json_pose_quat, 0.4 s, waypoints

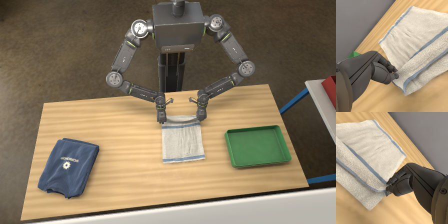R 425 -119 82, -16 -1 -99, 99 4 -16, 0, tips 12 30 105, 18 42 105, 4 42 105, -11 38 102, -23 40 92. L 433 123 82, -16 1 -99, -98 6 17, 0, tips 15 -31 104, 18 -43 106, 3 -40 106, -10 -38 102, -23 -40 92. Base. Camera 967 -158 1320, -44 6 -90, 10 99 1
{"right": {"position": [0.425, -0.119, 0.082], "rotation": [0.052, -0.692, -0.718, 0.060], "gripper": 0.000, "thumb": [0.012, 0.030, 0.105], "index": [0.018, 0.042, 0.105], "middle": [0.004, 0.042, 0.105], "ring": [-0.011, 0.038, 0.102], "little": [-0.023, 0.040, 0.092]}, "left": {"position": [0.433, 0.123, 0.082], "rotation": [0.056, 0.681, -0.727, -0.061], "gripper": 0.000, "thumb": [0.015, -0.031, 0.104], "index": [0.018, -0.043, 0.106], "middle": [0.003, -0.040, 0.106], "ring": [-0.010, -0.038, 0.102], "little": [-0.023, -0.040, 0.092]}, "base": [0.000, 0.000, 0.000]}

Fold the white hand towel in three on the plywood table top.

{"right": {"position": [0.450, -0.122, 0.067], "rotation": [0.058, -0.694, -0.715, 0.062], "thumb": [0.018, 0.069, 0.081], "index": [0.015, 0.021, 0.094], "middle": [0.004, 0.030, 0.099]}, "left": {"position": [0.456, 0.120, 0.068], "rotation": [0.060, 0.681, -0.727, -0.062], "thumb": [0.019, -0.068, 0.082], "index": [0.015, -0.019, 0.093], "middle": [0.005, -0.027, 0.099], "ring": [-0.010, -0.039, 0.102]}}
